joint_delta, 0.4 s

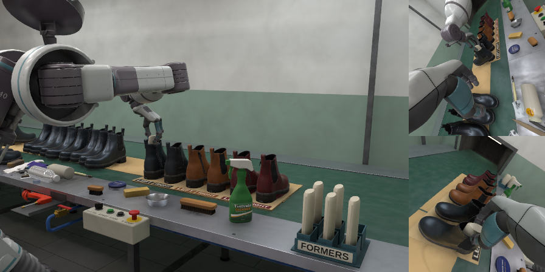R joints 122 -3 -100 81 80 -112 163, 702 175 950, 9 5 -99, 17 -98 -3, 23, tips 22 36 153, 30 80 154, 6 79 154. L joints 117 116 -81 128 108 -57 -44, 443 538 1062, 20 17 -96, -67 74 -1, 60, tips 21 -17 153, 30 -98 155, 6 -98 154. Torso joints 423. Base. Camera -403 -1236 1253, 71 68 -16, 69 -72 1

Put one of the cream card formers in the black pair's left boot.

R502500502501502498500504t500497500i501503500m500502500 L500500500500500500500499t500500500i500500500m500500500 B500500500
